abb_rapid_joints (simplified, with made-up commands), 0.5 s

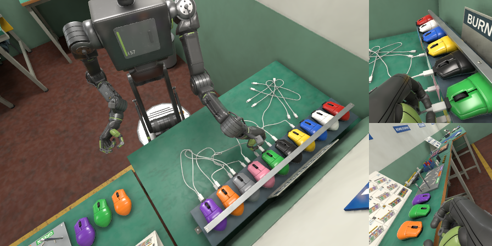R joints -25 12 -14 128 -55 -55 141, 407 -260 105, 92 16 -35, 17 -99 -1, 10, tips 17 29 107, 18 65 108, 6 43 74, -10 40 66, -22 39 59. L joints 43 -2 1 65 -44 -93 111, 623 332 96, 46 11 -88, 32 -95 5, 0, tips 18 -37 106, 19 -55 108, 6 -45 63, -10 -43 56, -22 -41 51. Torso joints 457. Base. Camera 790 -32 855, -47 13 -87, 35 94 -5
T_ROB_R: MoveAbsJ [-24.5,12.2,-13.9,128.0,-55.2,-54.6,140.5], v10, fine, tool0;
T_ROB_R: g_MoveTo 10.0;
T_ROB_R: Set_thumb [17.5,29.1,106.6];
T_ROB_R: Set_index [17.6,64.8,107.7];
T_ROB_R: Set_middle [5.8,43.2,73.7];
T_ROB_R: Set_ring [-10.0,39.8,66.4];
T_ROB_R: Set_little [-21.5,38.7,59.5];
T_ROB_L: MoveAbsJ [42.6,-2.2,1.2,65.3,-43.6,-93.2,111.1], v10, fine, tool0;
T_ROB_L: g_MoveTo 0.0;
T_ROB_L: Set_thumb [17.6,-37.3,105.7];
T_ROB_L: Set_index [18.7,-55.3,107.5];
T_ROB_L: Set_middle [6.5,-44.8,62.7];
T_ROB_L: Set_ring [-10.0,-42.7,55.8];
T_ROB_L: Set_little [-21.7,-41.4,51.3];
Set_torso [457.0];
Set_base [0.0,0.0,0.0];

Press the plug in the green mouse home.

T_ROB_R: MoveAbsJ [-24.4,12.2,-13.9,127.8,-55.1,-54.6,140.5], v10, fine, tool0;
T_ROB_R: g_MoveTo 10.2;
T_ROB_R: Set_thumb [17.4,28.5,106.0];
T_ROB_R: Set_index [17.6,64.4,107.6];
T_ROB_R: Set_middle [5.7,43.3,73.9];
T_ROB_R: Set_ring [-10.0,39.8,66.5];
T_ROB_R: Set_little [-21.3,38.8,59.4];
T_ROB_L: MoveAbsJ [44.2,-2.1,1.4,62.8,-43.7,-92.6,111.9], v20, fine, tool0;
T_ROB_L: Set_thumb [20.1,-55.0,94.5];
T_ROB_L: Set_index [22.7,-37.4,95.4];
T_ROB_L: Set_ring [-10.3,-42.5,55.8];
T_ROB_L: Set_little [-21.0,-40.6,52.0];
Set_base [-0.2,0.0,0.0];
